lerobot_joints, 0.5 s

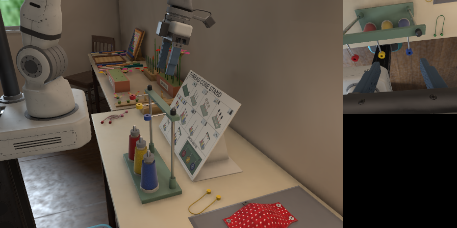R joints 29 9 113 -8 72 -25, 385 -211 390, -27 -1 -96, 0 -100 1, 66. Torso joints 590. Base. Camera 156 -894 576, 31 86 -41, 94 -34 1
{"j1.pos": 28.6, "j2.pos": 9.4, "j3.pos": 112.6, "j4.pos": -8.1, "j5.pos": 71.6, "j6.pos": -24.9, "grip.pos": 60, "t1.pos": 590.2, "forward.pos": 0.0, "left.pos": 0.0, "turn_left.pos": 0.0}

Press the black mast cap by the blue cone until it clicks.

{"j1.pos": 27.3, "j2.pos": 9.5, "j3.pos": 112.8, "j4.pos": -7.9, "j5.pos": 73.0, "j6.pos": -23.9, "grip.pos": 100, "t1.pos": 590.2, "forward.pos": 0.1, "left.pos": 0.0, "turn_left.pos": 0.0}
